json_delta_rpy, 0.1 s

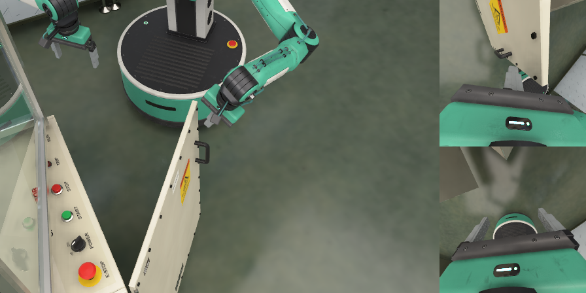R 631 -77 801, 0 0 -100, 0 -100 0, 110. L 688 357 743, 3 -39 -92, -33 -87 36, 0. Camera 1520 630 1933, -53 -15 -83, -31 95 2

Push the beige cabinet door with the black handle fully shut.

{"left": {"position": {"x": 3.8, "y": -1.1, "z": 0.3}, "rotation": {"roll": -0.4, "pitch": -0.3, "yaw": -0.6}}}
